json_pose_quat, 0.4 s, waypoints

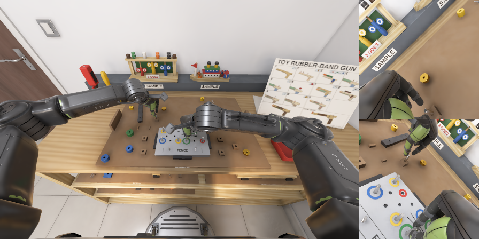R 417 -28 68, -2 0 -100, 95 31 -2, 0, tips 16 37 125, 16 55 126, 6 45 65, -10 42 58, -22 41 53. L 563 128 68, 0 1 -100, -98 18 0, 8, tips 15 -31 125, 15 -63 126, 6 -44 74, -10 -40 66, -21 -39 59. Base. Head 0 46. Camera 104 1 493, 69 0 -72, 0 -100 0
{"right": {"position": [0.417, -0.028, 0.068], "rotation": [0.009, -0.586, -0.810, 0.008], "gripper": 0.000, "thumb": [0.016, 0.037, 0.125], "index": [0.016, 0.055, 0.126], "middle": [0.006, 0.045, 0.065], "ring": [-0.010, 0.042, 0.058], "little": [-0.022, 0.041, 0.053]}, "left": {"position": [0.563, 0.128, 0.068], "rotation": [0.000, -0.642, 0.767, 0.003], "gripper": 0.008, "thumb": [0.015, -0.031, 0.125], "index": [0.015, -0.063, 0.126], "middle": [0.006, -0.044, 0.074], "ring": [-0.010, -0.040, 0.066], "little": [-0.021, -0.039, 0.059]}, "base": [0.000, 0.000, 0.000], "head": [0.002, 0.802]}

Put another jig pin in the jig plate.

{"right": {"position": [0.419, -0.030, 0.068], "rotation": [-0.014, -0.586, -0.810, -0.025], "thumb": [0.018, 0.044, 0.122], "index": [0.017, 0.047, 0.124], "ring": [-0.011, 0.042, 0.058], "little": [-0.021, 0.041, 0.053]}, "left": {"position": [0.563, 0.128, 0.050], "rotation": [0.000, -0.642, 0.767, 0.004], "index": [0.015, -0.062, 0.125], "middle": [0.006, -0.043, 0.073], "ring": [-0.010, -0.040, 0.065], "little": [-0.021, -0.039, 0.060]}, "base": [0.000, 0.001, 0.000]}
